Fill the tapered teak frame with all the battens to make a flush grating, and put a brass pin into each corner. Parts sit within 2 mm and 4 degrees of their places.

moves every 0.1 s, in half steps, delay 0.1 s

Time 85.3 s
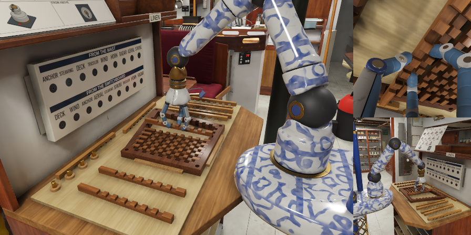C525 R500609461499600501462501408036t500492647i529518647m470518647e563496440

R503508500
R506506498
R503506497499498498500
R500510500497498497500
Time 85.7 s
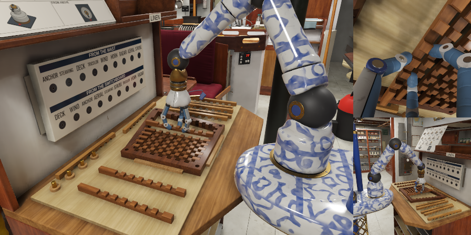C525 R501611461499600501462501408036t500492647i529518647m470518647e562497440

R499514498497500497500
R497512497
R497508497
hold
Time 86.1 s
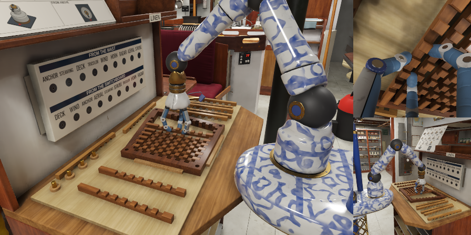C525 R501613461501600500462500407035t500491647i529517647m470517647e561498442

hold
Rt500502498i501499499m501500499
Rt500492499i503501500
Rt500491498i504501500
Rt500491497i505502500m500499500
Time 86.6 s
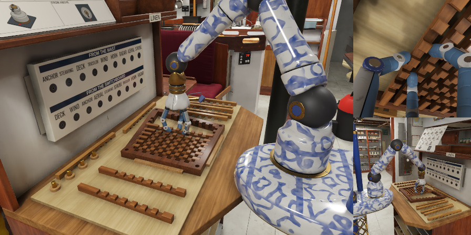C525 R500614461501600500462500407038t500487647i530518647m471517646e560499442

Rt500494500m499500501
Rt500500502i502504501
Ri500504501
Rt500503501i497504501
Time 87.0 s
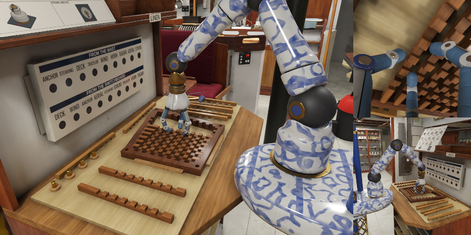C525 R500613461501600500462500407045t500481647i533518647m470517647e560499442

Rt500502500i495504501
Ri494504501
Ri493504500
hold
Ri497504499
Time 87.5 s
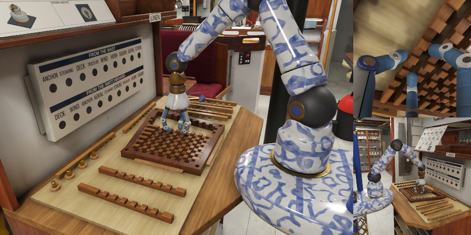C525 R501613461501600500462500407041t500483647i528518648m470517647e561499442

Ri501504498
R499498498i505504498
R498484494i509504499
R494470481i512504500
